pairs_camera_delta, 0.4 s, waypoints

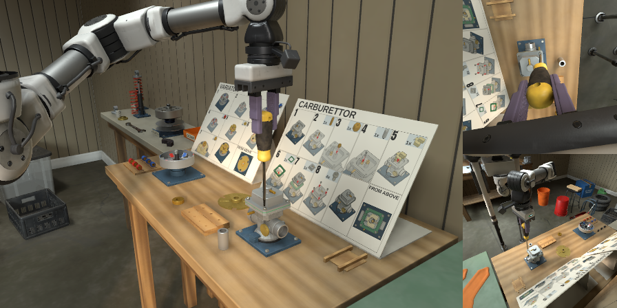R 65 -57 736, 3 95 32, -77 23 -60, 31. Base. Camera 462, -3 -95 -32

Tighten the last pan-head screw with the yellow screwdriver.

position x=-2 y=+0 z=+0 rotation rx=-2.1 ry=-49.2 rz=-16.9 grip=-9 | base forward=+0 left=+0 turn_left=+0.0
